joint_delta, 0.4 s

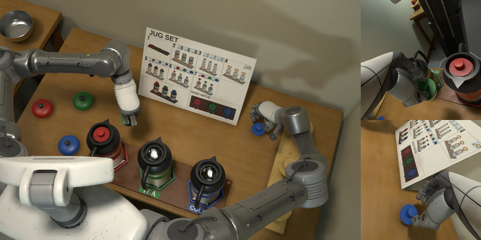R joints 61 48 -107 54 -10 30 83, 700 -282 78, 0 0 -100, 50 86 0, 38, tips 14 24 134, 26 78 135, 7 78 135, -11 43 71. L joints 50 52 -51 123 104 -82 -61, 446 124 270, 1 1 -100, 71 70 1, 16, tips 16 -34 134, 26 -67 136, 7 -65 135, -11 -47 60. Torso joints 856. Base. Camera -18 -285 1528, 38 18 -91, 42 -91 0

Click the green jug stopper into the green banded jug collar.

R500500500501500500500500t500499500i500500500m500500500r500499500 L539404465561445530657485t500487496i499507498m500504498r500501500 B500500500
